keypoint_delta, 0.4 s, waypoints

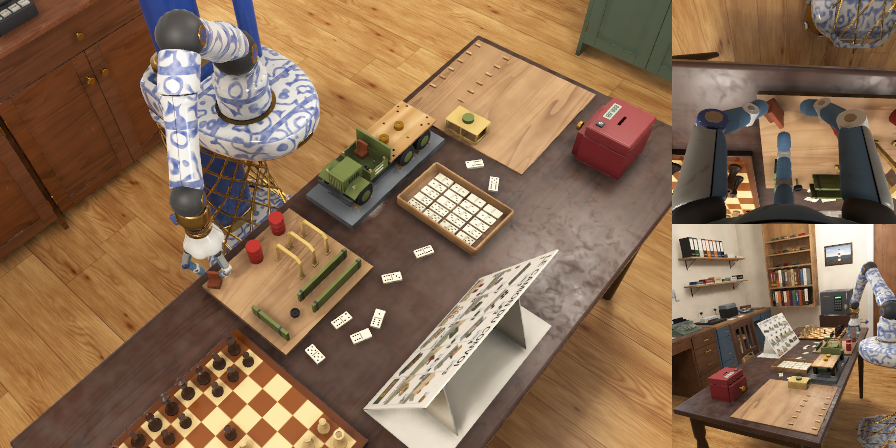R -374 1333 881, 0 100 1, 94 0 35, 44, tips 0 -30 147, 26 15 147, -26 15 146. Base. Camera 1398, -5 80 60, 100 6 0

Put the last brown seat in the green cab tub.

R501505501504499501493500497t500505500i495497500m504498500 B500500500
